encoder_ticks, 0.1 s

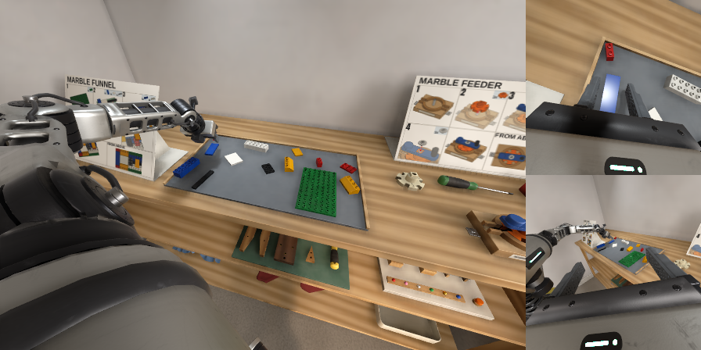R joints 26 41 18 116 -58 85 -32, 370 -212 1134, 18 98 -10, 98 -18 1, 110. L joints 12 87 -27 79 -113 39 36, 456 664 858, 55 36 -76, 55 -84 0, 46. Torso joints 356. Base. Head 43 40. Camera 102 58 1238, 56 52 -64, 68 -74 0
2347,2513,2256,3364,1391,3017,1682,110,2187,3039,1743,2942,757,2494,2463,46,356,0,0,2048,2533,2505

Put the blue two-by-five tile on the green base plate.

2347,2513,2256,3364,1391,3017,1682,110,2186,3033,1742,2941,749,2491,2467,46,356,0,0,2048,2532,2504
